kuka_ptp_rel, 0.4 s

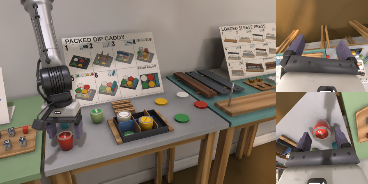R joints 9 55 -71 70 55 -30 -151, 230 -481 849, 0 0 -100, -4 -100 0, 70. L joints 17 22 -36 97 28 -97 36, 440 179 1056, 0 0 -100, 0 -100 0, 94. Torso joints 687. Base. Camera 760 -262 1231, -91 1 -42, 1 100 -1

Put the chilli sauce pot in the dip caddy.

R: PTP_REL {A1 0.07, A2 -0.09, A3 -0.09, A4 -0.39, A5 0.60, A6 0.30, A7 -0.64}
R: GRIP(27.9)
